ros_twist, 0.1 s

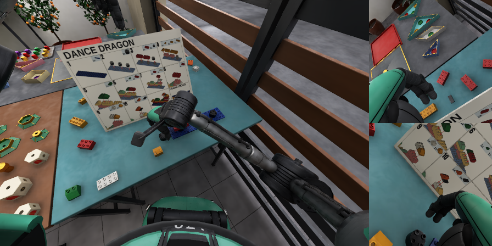R 396 107 835, 1 0 -100, 70 71 0, 60, tips 15 9 124, 24 84 125, 6 83 125, -10 41 66, -22 40 59. L 650 242 1085, -16 -9 -98, -86 -47 18, 40, tips 15 -19 124, 24 -73 125, 7 -74 126, -10 -40 65, -21 -39 59. Base. Head 3 44. Camera 162 4 1226, 57 4 -82, 5 -100 -1

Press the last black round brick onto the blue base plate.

right_twist: {linear: {x: -0.001, y: 0.001, z: -0.061}, angular: {x: -0.01, y: 0.09, z: 0.09}}
right_gripper: {position: 0.051}
right_thumb: {thumb_x: 0.000, thumb_y: 0.020, thumb_z: 0.000}
right_index: {index_x: 0.000, index_y: -0.020, index_z: 0.000}
right_middle: {middle_x: 0.000, middle_y: -0.030, middle_z: 0.000}
right_ring: {ring_x: 0.000, ring_y: 0.000, ring_z: 0.000}
right_little: {little_x: 0.000, little_y: 0.000, little_z: 0.000}
left_twist: {linear: {x: 0.000, y: 0.000, z: 0.000}, angular: {x: 0.00, y: 0.00, z: 0.00}}
left_gripper: {position: 0.040}
left_thumb: {thumb_x: 0.000, thumb_y: 0.000, thumb_z: 0.000}
left_index: {index_x: 0.000, index_y: 0.000, index_z: 0.000}
left_middle: {middle_x: 0.000, middle_y: 0.000, middle_z: 0.000}
left_ring: {ring_x: 0.000, ring_y: 0.000, ring_z: 0.000}
left_little: {little_x: 0.000, little_y: 0.000, little_z: 0.000}
cmd_vel: {linear: {x: 0.000, y: 0.000}, angular: {z: 0.00}}
head: {pan: 0.00, tilt: 0.00}
